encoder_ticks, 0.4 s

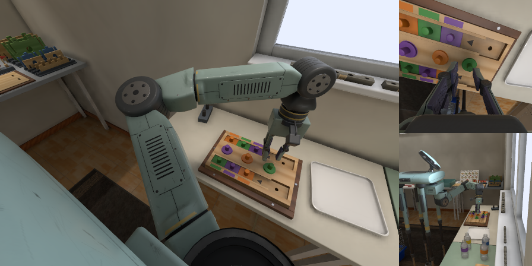R joints -65 104 74 121 65 97 103, 596 8 105, -9 -3 -100, 31 -95 0, 30. Torso joints 585. Base. Camera 223 43 514, 58 37 -73, 54 -84 0
1305,3229,2891,3419,2784,3154,3220,30,585,0,0,2048

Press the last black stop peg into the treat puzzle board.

1224,3229,2905,3343,2816,3167,3247,30,585,0,0,2048
